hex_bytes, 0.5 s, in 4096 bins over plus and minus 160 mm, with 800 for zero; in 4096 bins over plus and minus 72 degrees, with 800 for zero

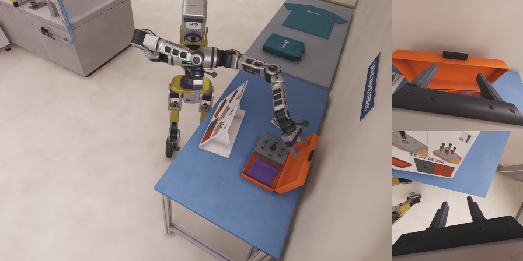R 54 885 924, 4 94 -34, 3 -34 -94, 44. L 581 978 690, 60 68 -43, -60 3 -80, 94. Base. Camera 1218, 4 78 62, 100 -6 0

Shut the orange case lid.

80080080080080080098F8E77A682A85B872777263800800800
